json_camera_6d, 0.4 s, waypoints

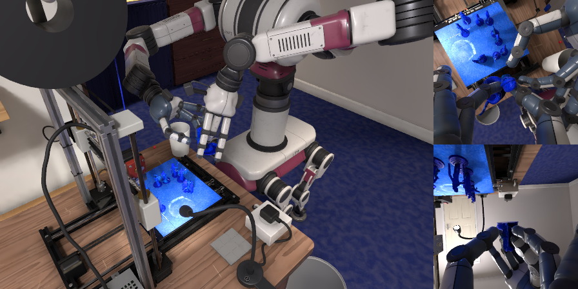R -68 -24 800, 67 70 -24, 68 -45 59, 19, tips 0 -19 145, 23 103 129, 0 18 147, -23 103 129. L -32 -27 770, -37 75 54, -16 -63 76, 8, tips 0 14 144, 23 -86 142, 0 -12 146, -23 -87 142. Camera 1395, 0 -80 -60
{"right": {"position": [-0.068, -0.024, 0.800], "rotation": [-0.303, 0.556, 0.774, 0.675, -0.448, 0.586], "gripper": 0.019, "thumb": [0.000, -0.019, 0.145], "index": [0.023, 0.103, 0.129], "middle": [0.000, 0.018, 0.147], "ring": [-0.023, 0.103, 0.129]}, "left": {"position": [-0.032, -0.027, 0.770], "rotation": [-0.915, -0.197, -0.353, -0.159, -0.627, 0.763], "gripper": 0.008, "thumb": [0.000, 0.014, 0.144], "index": [0.023, -0.086, 0.142], "middle": [0.000, -0.012, 0.146], "ring": [-0.023, -0.087, 0.142]}}

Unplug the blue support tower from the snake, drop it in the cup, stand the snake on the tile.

{"right": {"position": [-0.054, -0.009, 0.794], "rotation": [-0.299, 0.555, 0.776, 0.674, -0.453, 0.584], "gripper": 0.019, "thumb": [0.000, -0.019, 0.146], "index": [0.023, 0.102, 0.130], "middle": [0.000, 0.018, 0.147], "ring": [-0.023, 0.102, 0.130]}, "left": {"position": [-0.032, -0.028, 0.771], "rotation": [-0.915, -0.197, -0.353, -0.160, -0.626, 0.763], "gripper": 0.000, "thumb": [0.000, -0.001, 0.137], "index": [0.023, -0.087, 0.141], "middle": [0.000, 0.011, 0.134], "ring": [-0.023, -0.087, 0.141]}}
